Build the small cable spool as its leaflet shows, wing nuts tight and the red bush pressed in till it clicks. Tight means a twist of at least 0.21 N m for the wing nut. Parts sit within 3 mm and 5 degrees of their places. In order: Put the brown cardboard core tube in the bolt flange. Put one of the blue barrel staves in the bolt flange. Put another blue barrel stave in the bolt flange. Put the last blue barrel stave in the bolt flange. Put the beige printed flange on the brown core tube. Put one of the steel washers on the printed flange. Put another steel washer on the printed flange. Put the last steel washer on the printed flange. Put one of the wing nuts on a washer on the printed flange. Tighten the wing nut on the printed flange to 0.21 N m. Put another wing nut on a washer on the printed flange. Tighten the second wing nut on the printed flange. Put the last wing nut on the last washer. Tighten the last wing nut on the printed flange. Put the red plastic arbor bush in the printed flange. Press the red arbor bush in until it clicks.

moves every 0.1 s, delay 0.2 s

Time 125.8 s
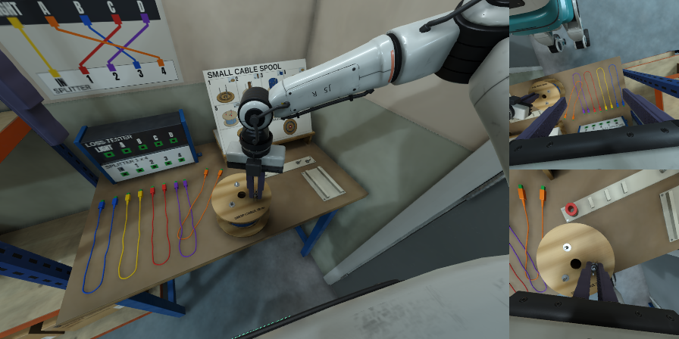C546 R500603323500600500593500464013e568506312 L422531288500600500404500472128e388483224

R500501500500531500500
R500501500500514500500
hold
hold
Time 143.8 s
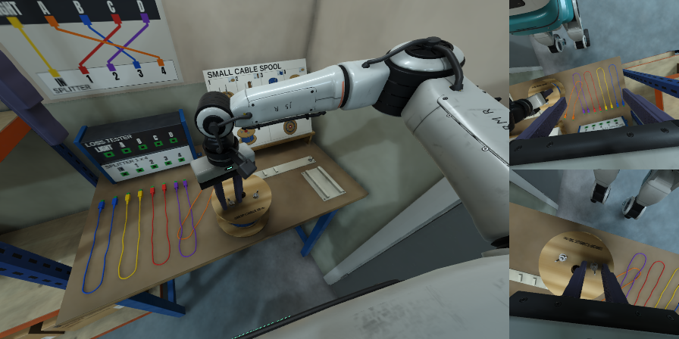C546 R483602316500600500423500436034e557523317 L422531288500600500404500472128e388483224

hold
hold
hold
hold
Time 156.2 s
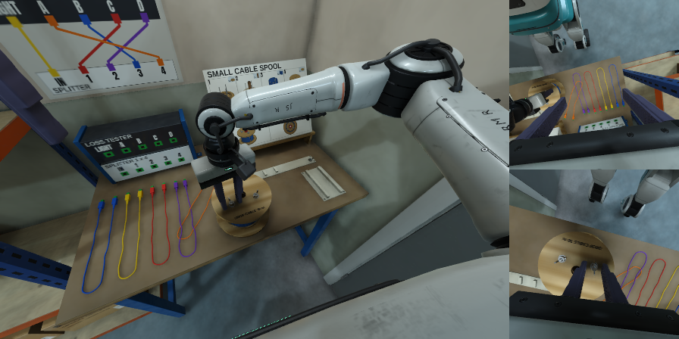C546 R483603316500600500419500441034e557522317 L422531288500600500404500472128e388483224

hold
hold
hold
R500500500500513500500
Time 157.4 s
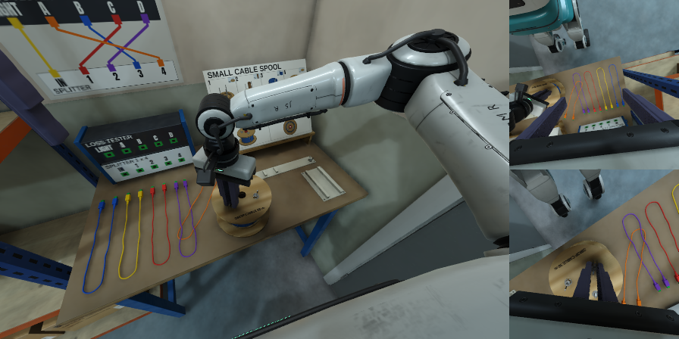C546 R483603316500600500415500552013e556519317 L422531288500600500404500472128e388483224

R500501500500557500500
R500501500500558500500
R500501500500558500500e497490497
R500501500500557500500
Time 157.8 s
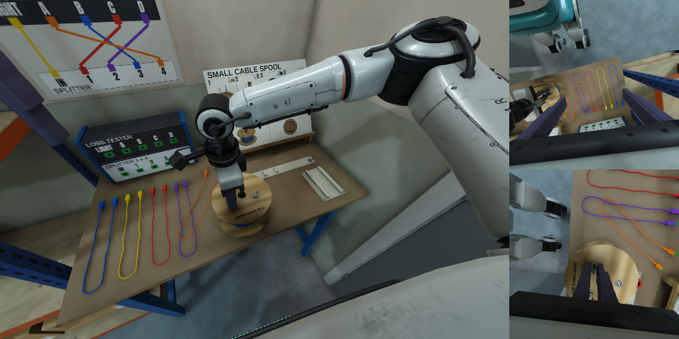C546 R483603316500600500486500599013e555516316 L422531288500600500404500472128e388483224

R500501500500557500500
R500501500500558500500
R500501500500558500500e496489496
R500501500500557500500
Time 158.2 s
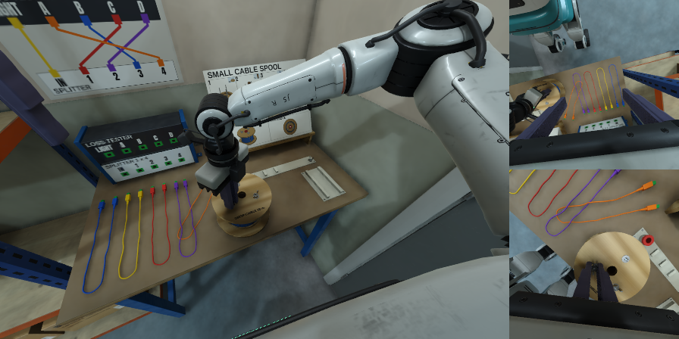C546 R483603316500600500567500574013e554512315 L422531288500600500404500472128e388483224

R500501500500557500500
R500501500500558500500
R500501500501558500500
R500501500501553500500e493486493
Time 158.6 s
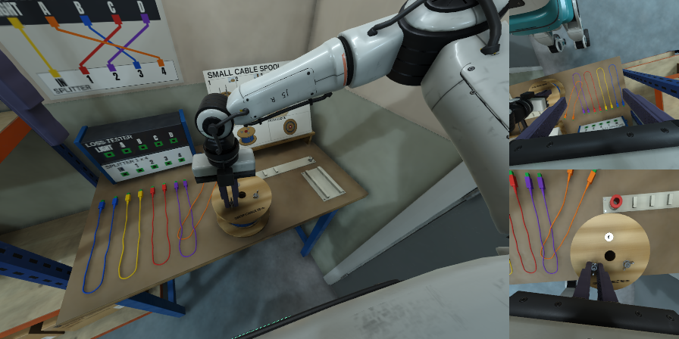C546 R483603316500600500600500495013e552507313 L422531288500600500404500472128e388483224

R500501500500544500500
R500501500500530500500
R500501500500514500500
hold
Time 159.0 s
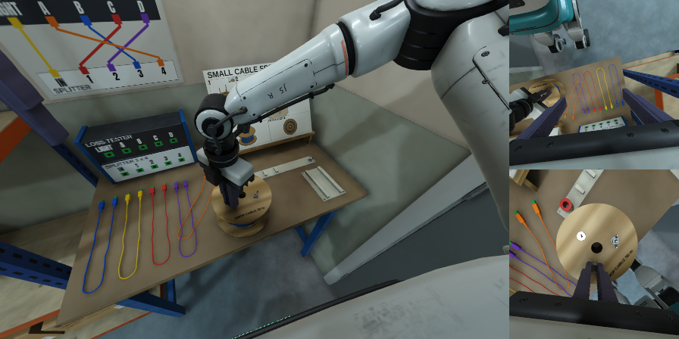C546 R483603316500600500570500429013e550502310 L422531288500600500404500472128e388483224

hold
R500501500500499500521
hold
hold
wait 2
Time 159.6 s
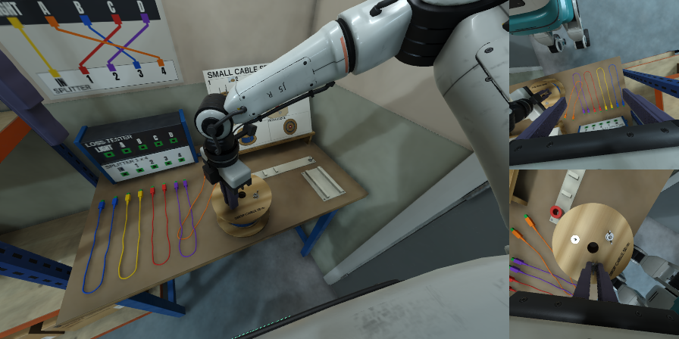C546 R483603316500600500565500424013e550502310 L422531288500600500404500472128e388483224

hold
R500499500500496500500
R500499500500475500500
R500500500500453500500
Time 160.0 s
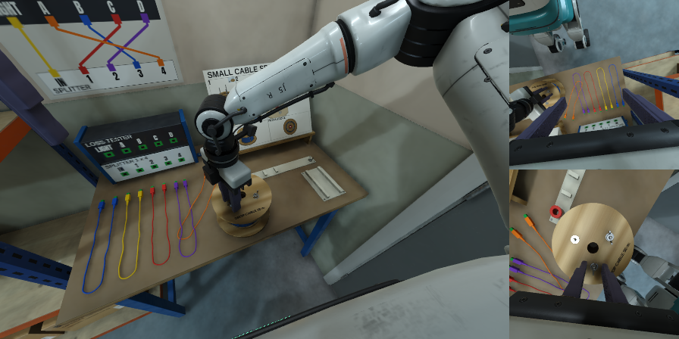C546 R483604316500600500566500425034e550502310 L422531288500600500404500472128e388483224

R500500500500444500500
R500500500500443500500
R500500500500443500500
R500500501500443500500e504510504
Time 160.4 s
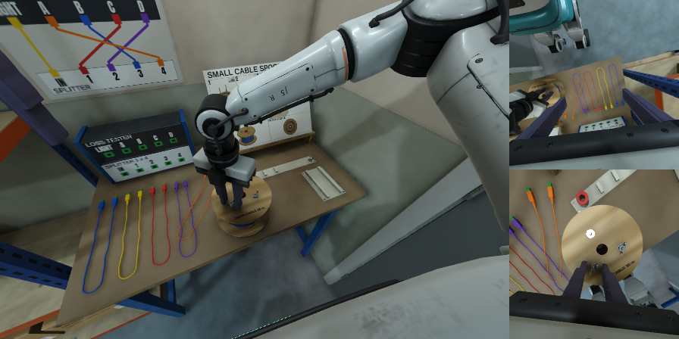C546 R483603316500600500599500485034e552507313 L422531288500600500404500472128e388483224

R500500500500442500500
R500500500500442500500
R499500500500443500500
R500500500500443500500e502507502
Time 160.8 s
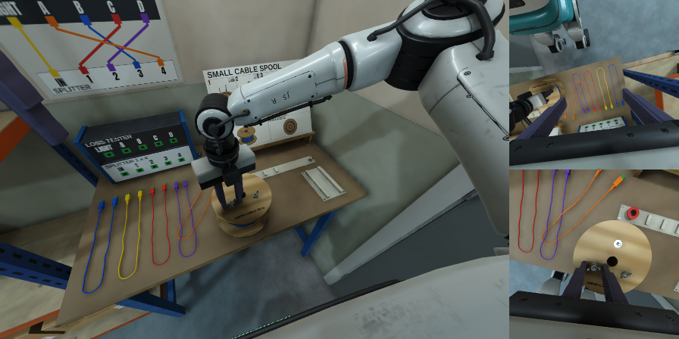C546 R483603316500600500574500567034e554512315 L422531288500600500404500472128e388483224

R500500500500442500500
R500500500500442500500
R500500500500442500500
R500500500500442500500e502506502
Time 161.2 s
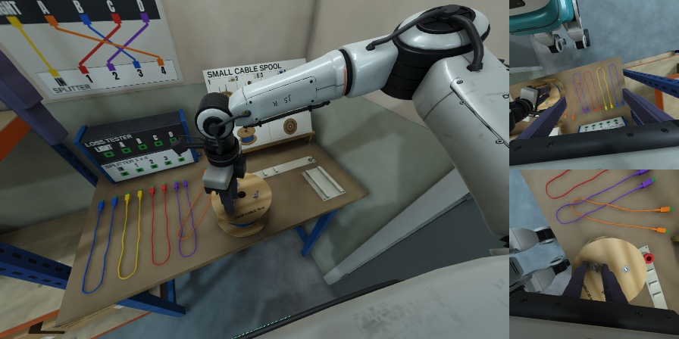C546 R483603316500600500496500600034e556516316 L422531288500600500404500472128e388483224

R500500500500443500500
R500500500500443500500
R500501500500442499500
R500500500500442500500
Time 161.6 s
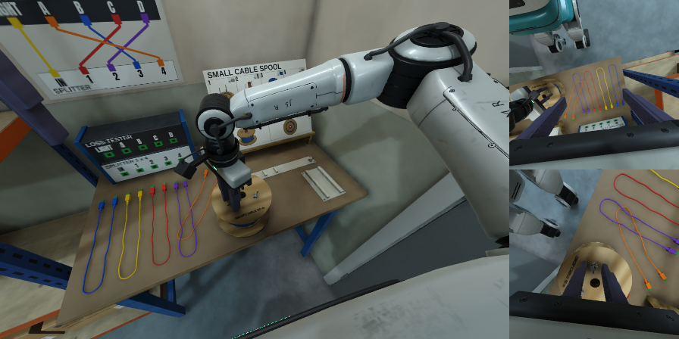C546 R483603316500600500420500560034e557520317 L422531288500600500404500472128e388483224

R500500500500443500500e501502500
R500500500500444500500
R499499500500451500500
R500500500500461500482
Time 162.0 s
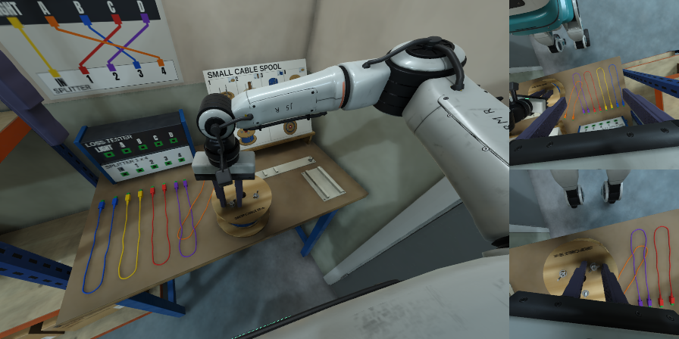C546 R483603316500600500403500477034e557521317 L422531288500600500404500472128e388483224

R501500500501478500500
R500500500500493500500
R500500500
R500500500500504500500
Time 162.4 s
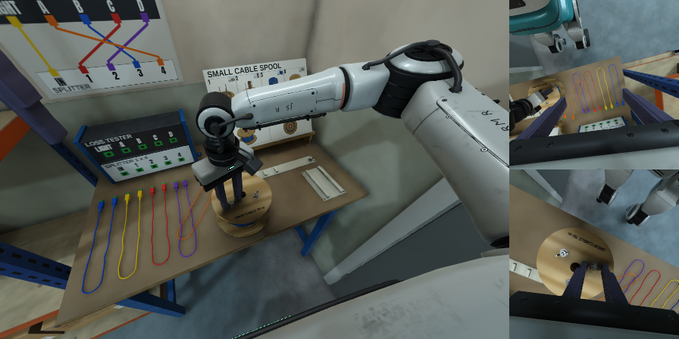C546 R483603316499600500425500434027e557523317 L422531288500600500404500472128e388483224

R500500500500525500500
R500501500500547500500
R500501500500556500500e498493499
R500501500500557500500
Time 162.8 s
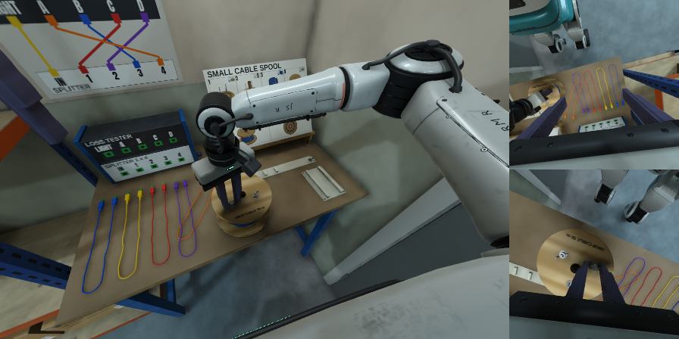C546 R483603316500600500410500456027e557522317 L422531288500600500404500472128e388483224

R500501500500557500500
R500501500500558500500
R500501500500558500500e497492498
R500501500500557500500
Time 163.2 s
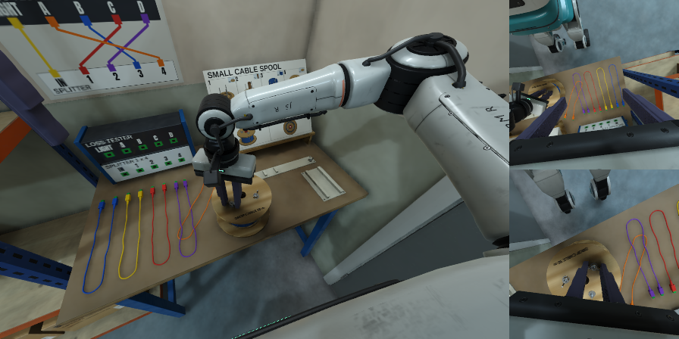C546 R483603316500600500409500541027e556520317 L422531288500600500404500472128e388483224

R500501500500557500500
R500501500500558500500e498492498
R500501500500558500500
R500501500500557500500
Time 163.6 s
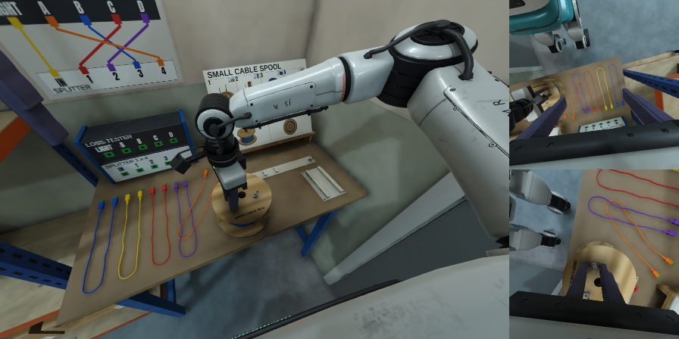C546 R483603316500600500474500597027e555516316 L422531288500600500404500472128e388483224

R500501500500557500500e497490497
R500501500500558500500
R500501500500558501500
R500501500500558501500
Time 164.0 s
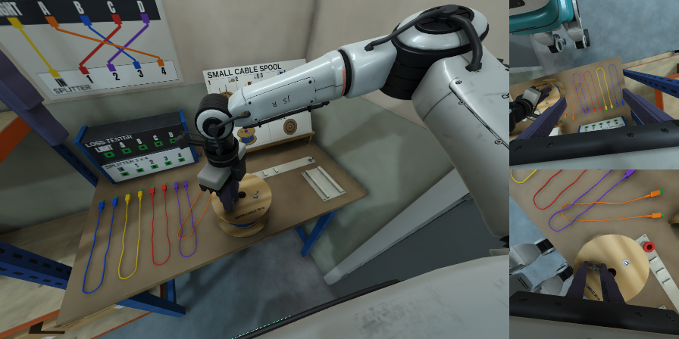C546 R483604316500600500558500582027e554512315 L422531288500600500404500472128e388483224

R500501500500558500500e495488495
R500501500500557500500
R500501500500557500500
R500501500500556500500
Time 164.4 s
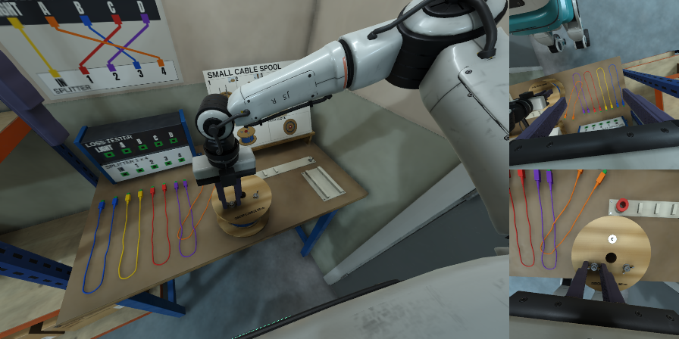C546 R483603316500600500600500506027e552507313 L422531288500600500404500472128e388483224

R500501500500549500500
R500501500500539500500
R500501500500522500500
R500501500500507500500
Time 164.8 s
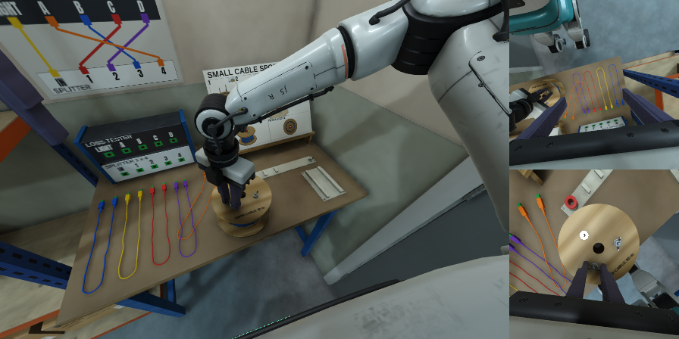C546 R483603316500600500575500434027e550503311 L422531288500600500404500472128e388483224

hold
hold
R500501500500500500510
R500501500500500500507
hold
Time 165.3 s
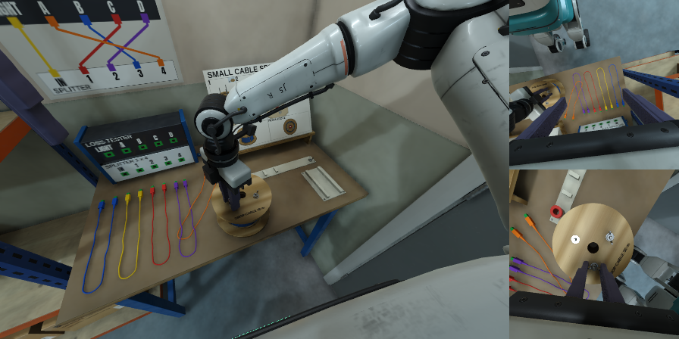C546 R483603316500600500566500425027e550503311 L422531288500600500404500472128e388483224

hold
hold
hold
R500499500500487500500
R500500500500465500500
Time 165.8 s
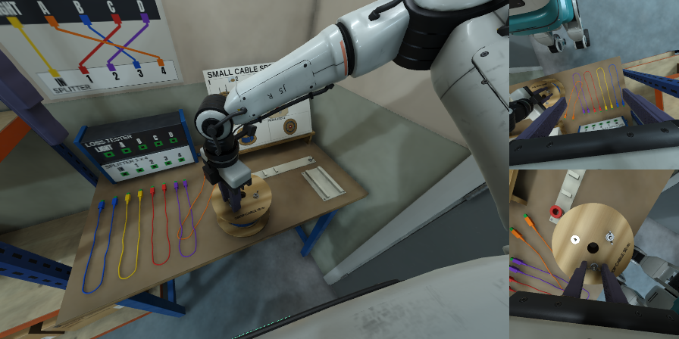C546 R483604316500600500566500425034e550503311 L422531288500600500404500472128e388483224

R500500500500451500500e505510505
R500500500500447500500
R500500500500447500500
R500500500500447500500
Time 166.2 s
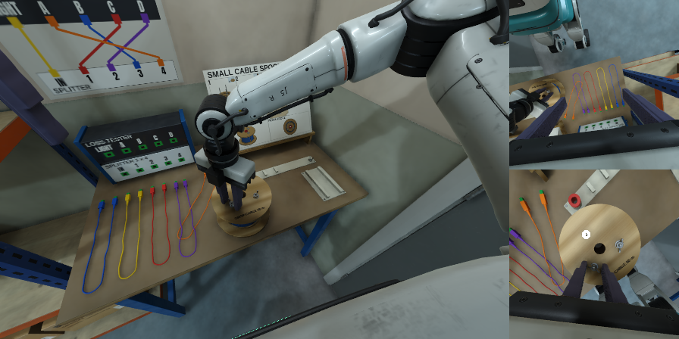C546 R483603316500600500596500471034e552507313 L422531288500600500404500472128e388483224

R500500500500446500500e503508503
R500500500500446500500
R500500500500447500500
R500500500500447500500
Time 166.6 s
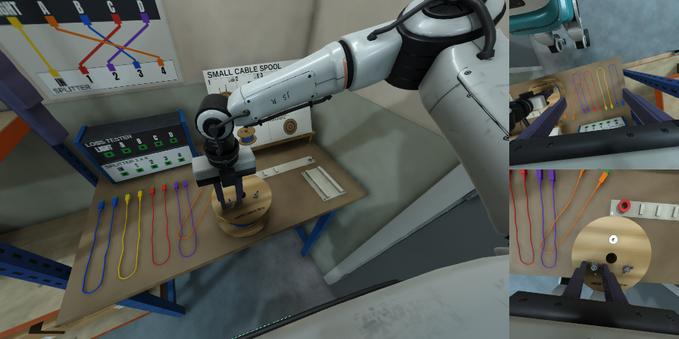C546 R483603316500600500586500550034e554511314 L422531288500600500404500472128e388483224

R500500500500446500500
R500500500500446500500e502506502
R499500500500447500500
R499500500500447500500
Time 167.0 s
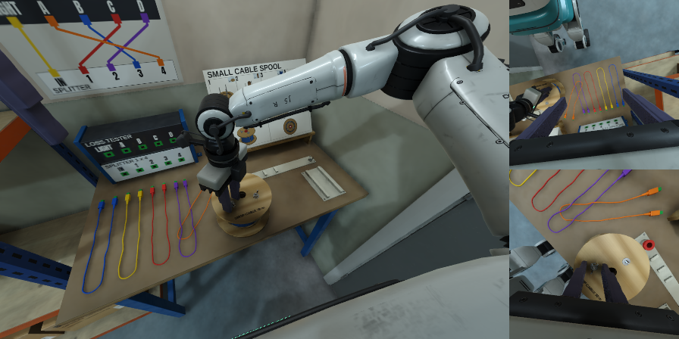C546 R483603316500600500522500598034e555515316 L422531288500600500404500472128e388483224

R500500500500447500500
R501500500500447500500
R500500500500446500500e501505501
R500500500500446500500
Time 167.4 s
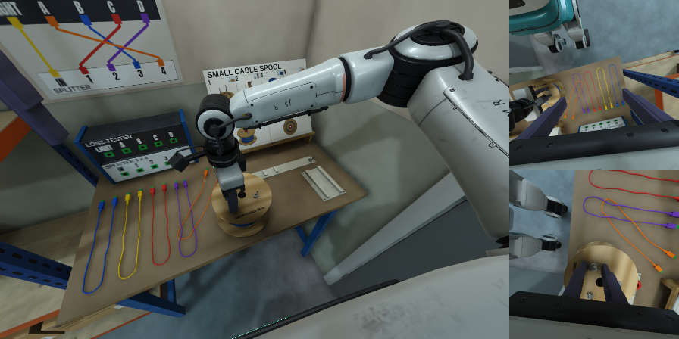C546 R483603316500600500444500583034e557519317 L422531288500600500404500472128e388483224

R500500500500446500500
R500500500500447500500
R500500500500451499500
R500500500501458500500e498500500
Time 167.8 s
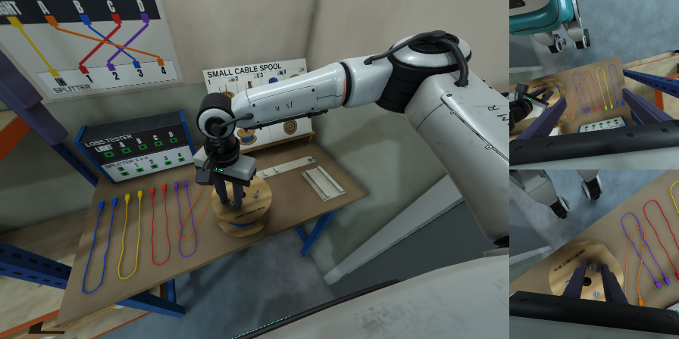C546 R483603316499600500401499515034e557522317 L422531288500600500404500472128e388483224

R500500500500471500466
R500500500500488500500
hold
R500500500500500500500
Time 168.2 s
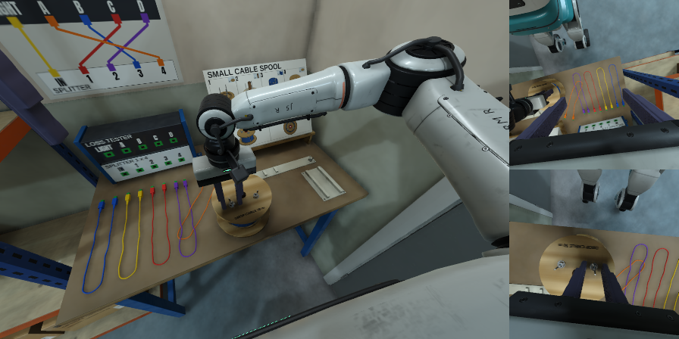C546 R483603316500600500407500462034e557522317 L422531288500600500404500472128e388483224

hold
hold
R500501500500512500500
R500502500500534500500
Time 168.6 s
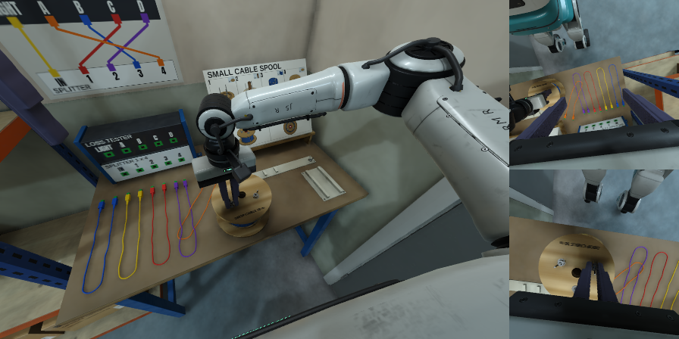C546 R483603316500600500408500462012e557522317 L422531288500600500404500472128e388483224

R500504500500549500500
R500504500500554500500
R500504500500554500500
R500505500499554500500e499495499
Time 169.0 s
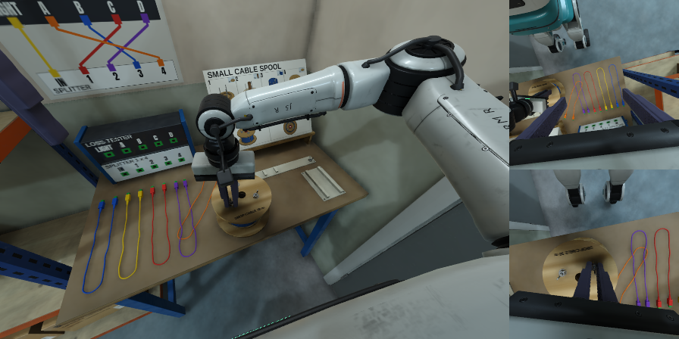C546 R483603316500600500401500515012e557521317 L422531288500600500404500472128e388483224

R500505500499554500500e498492498
R500506500500555500500e498496499
R500506500500555500500e498496499
R500506500500554500500
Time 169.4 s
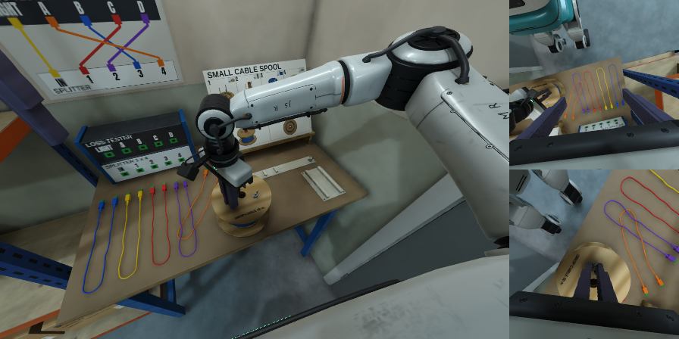C546 R483603316500600500444500583012e556518317 L422531288500600500404500472128e388483224

R500507500500554500500
R500507500500554500500
R500508500500554500500
R500508500500554500500e497494498
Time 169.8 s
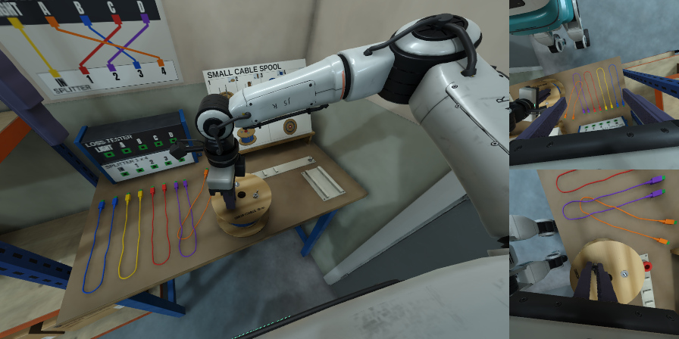C546 R483604316500600500523500597012e555515316 L422531288500600500404500472128e388483224

R500509500500555500500e496491497
R500509500500555500500
R500509500500554500500
R500510500499554500500
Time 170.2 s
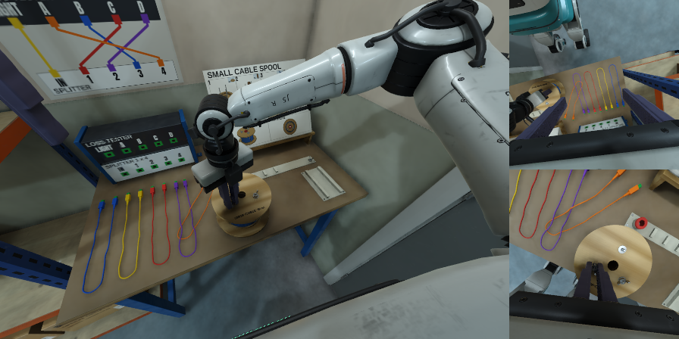C546 R483604316500600500587500549012e553511315 L422531288500600500404500472128e388483224

R500510500499555501500
R500511500500555500500
R500511500500548500500
R500511500499535500500
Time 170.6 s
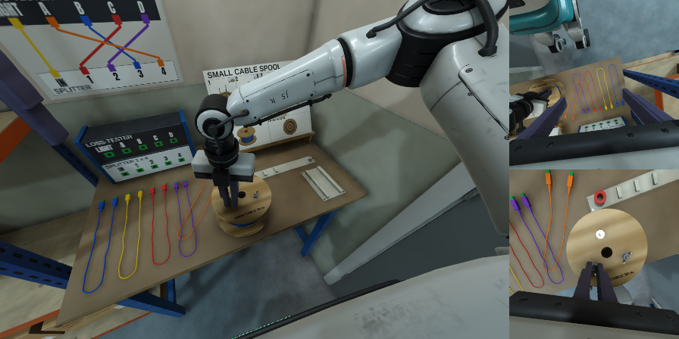C546 R483604316499600500595501470012e552507313 L422531288500600500404500472128e388483224

R500511500499521500500e495499499
R500511500499510500500e496499499
Re497503501
hold
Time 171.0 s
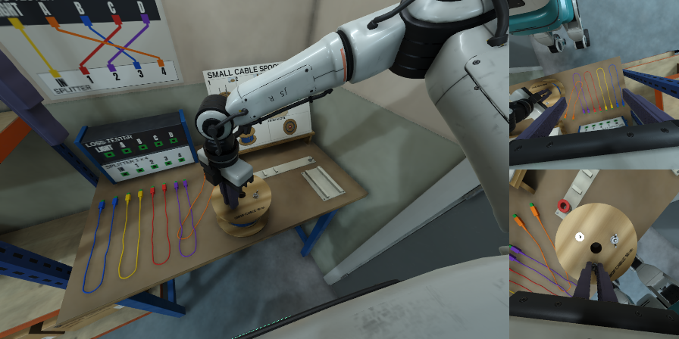C546 R483604316500600500574500433012e551505312 L422531288500600500404500472128e388483224

hold
hold
R500506500500501500512
R500502500
R500501500
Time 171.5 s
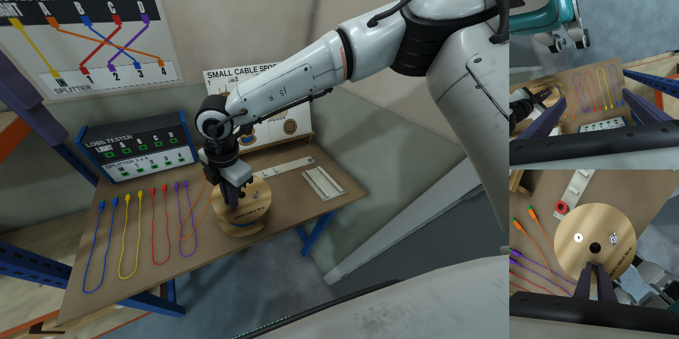C546 R483604316500600500574500432012e551505312 L422531288500600500404500472128e388483224

hold
hold
hold
hold
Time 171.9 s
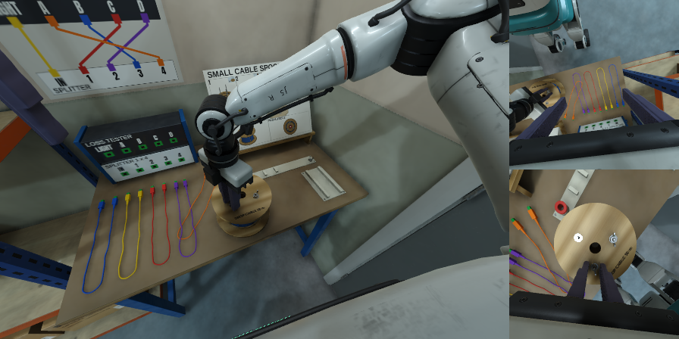C546 R483604316500600500573500432024e551505312 L422531288500600500404500472128e388483224

hold
R503488502500499500500
R508477507500497500513
R519479518500492500500
R530487528500487500500
R536494534500485500500
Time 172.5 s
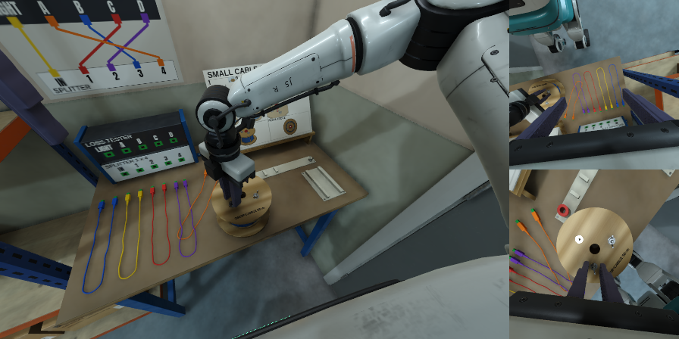C546 R486598318500600500576500434024e557503311 L422531288500600500404500472128e388483224

R537499535500484500500
R537501534500483499500
R537501534500483499500
R537500535500484500500
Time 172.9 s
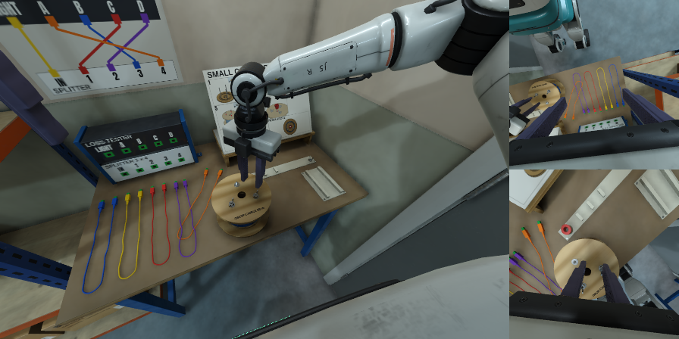C546 R501595333499600500589501454037e572507312 L422531288500600500404500472128e388483224

R537500535500484500500
R538501535501483500500e518507497
R537500535501483499500
R537499535501483499500
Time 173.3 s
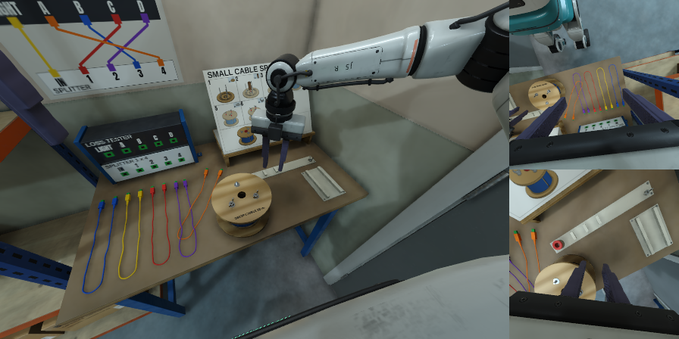C546 R518595348499600499597501478037e582511311 L422531288500600500404500472128e388483224

R537500535501483500500
R538501535500484500500
R537501535500484500500
R536504534501483499500
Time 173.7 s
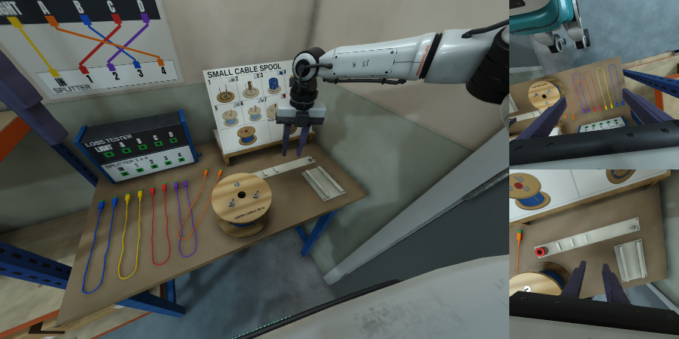C546 R535595364499600500600501503037e586516311 L422531288500600500404500472128e388483224

R535509533501483499500
R531519530501485500500
R526531526501488500500
R518541518501492499500
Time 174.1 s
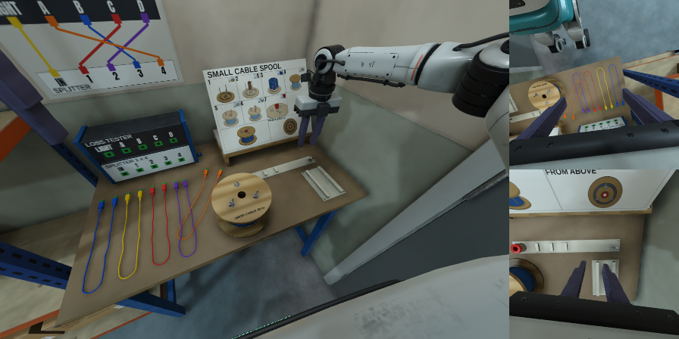C546 R551598379499600499596501528037e584523313 L422531288500600500404500472128e388483224

R509545510501496499500
R503539504501498500500
R500528501
R499515501
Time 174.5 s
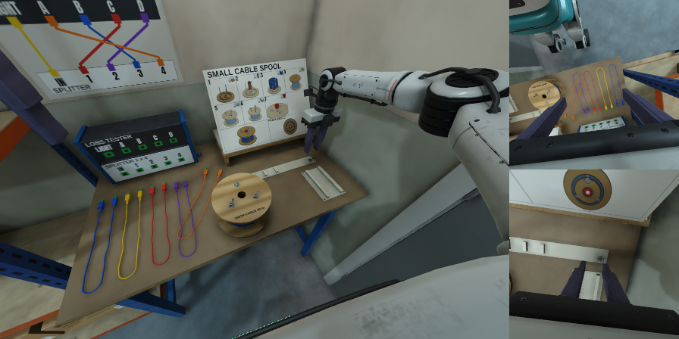C546 R558616385500600499593500538037e580534316 L422531288500600500404500472128e388483224

hold
R500500500
hold
R501500500
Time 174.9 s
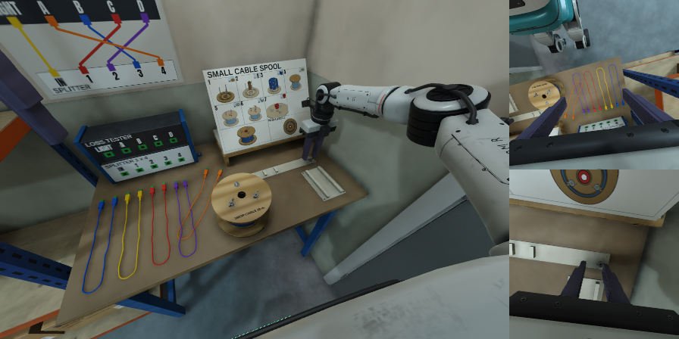C546 R557621385500600500592500538037e579536316 L422531288500600500404500472128e388483224

R507500504500499500500
R512499506
R509500504500499500500
hold
